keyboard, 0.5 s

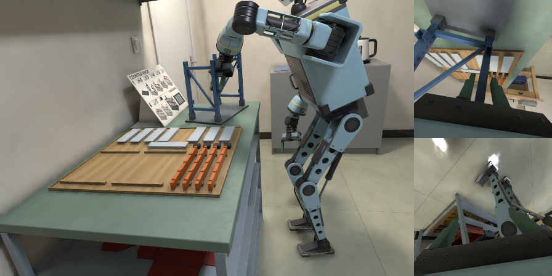R 489 817 1732, -17 83 -53, 76 -23 -61, 110. L 16 249 1291, -35 72 -60, 86 0 -51, 34. Base. Camera 1271, -4 36 93, 99 10 0

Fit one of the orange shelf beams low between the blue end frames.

L> d46 r32 w1 i2 q1 l1 x11
